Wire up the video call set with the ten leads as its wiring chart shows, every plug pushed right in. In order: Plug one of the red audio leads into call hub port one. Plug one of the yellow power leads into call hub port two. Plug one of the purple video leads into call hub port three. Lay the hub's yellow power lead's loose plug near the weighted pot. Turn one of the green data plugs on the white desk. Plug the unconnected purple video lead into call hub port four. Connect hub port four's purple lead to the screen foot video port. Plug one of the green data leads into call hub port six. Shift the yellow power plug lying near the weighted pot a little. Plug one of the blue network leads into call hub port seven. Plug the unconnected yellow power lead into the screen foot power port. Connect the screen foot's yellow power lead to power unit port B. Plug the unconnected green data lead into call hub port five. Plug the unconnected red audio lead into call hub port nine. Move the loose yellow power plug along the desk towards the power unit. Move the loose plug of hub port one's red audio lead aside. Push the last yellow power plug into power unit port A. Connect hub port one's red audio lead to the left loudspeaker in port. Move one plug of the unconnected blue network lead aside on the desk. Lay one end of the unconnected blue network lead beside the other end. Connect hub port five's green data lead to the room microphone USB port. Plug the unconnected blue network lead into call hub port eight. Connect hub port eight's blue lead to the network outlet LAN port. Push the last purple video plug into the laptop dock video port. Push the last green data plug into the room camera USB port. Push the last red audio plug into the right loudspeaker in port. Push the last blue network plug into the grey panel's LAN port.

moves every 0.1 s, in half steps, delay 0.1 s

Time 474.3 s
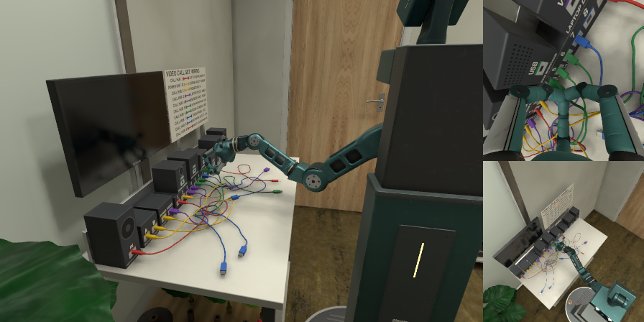C521 R465611515439578514576563482001t500494634i508505637m491505637e568601472

R489504499
hold
R500500500
hold
R497500501499502502500
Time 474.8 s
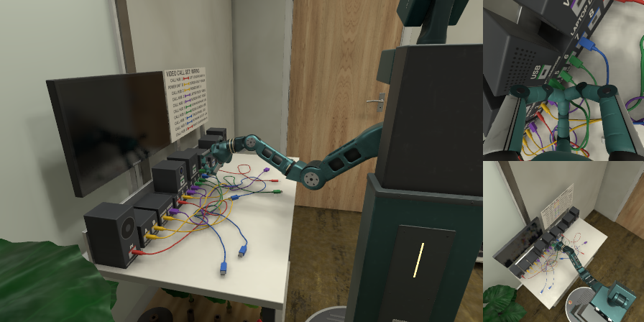C521 R462612515439578514576563482001t500494634i508505637m491505637e566599472

R491500504491506504500
R485498508484508505500
R485498508487506504500
R491500504
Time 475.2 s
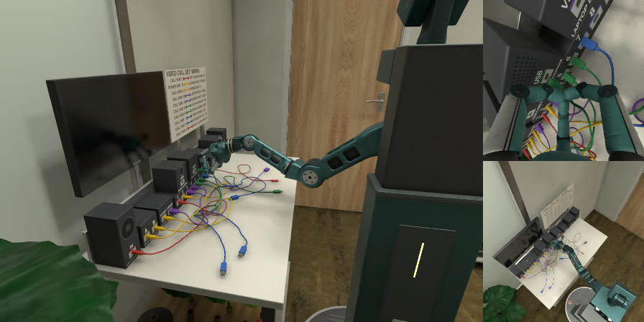C521 R460612516437577511573563474001t500494634i508505637m491505637e564597473

R494502499
R495504497
R497504496
R496504498
